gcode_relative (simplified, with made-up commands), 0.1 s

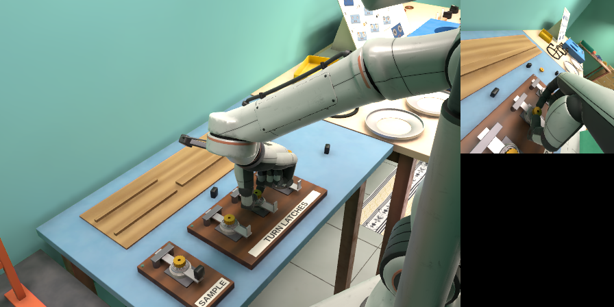R 430 103 41, 0 -1 -100, 57 -82 1, 7, tips 24 46 153, 25 86 156, 9 64 89, -15 61 80, -31 60 73. Base. Camera -288 490 736, 75 -34 -57, -44 -90 -4

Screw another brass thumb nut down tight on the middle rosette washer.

G91 G1 X0.5 Y0.0 Z-1.7 A0.0 B0.0 C0.0 S0.0
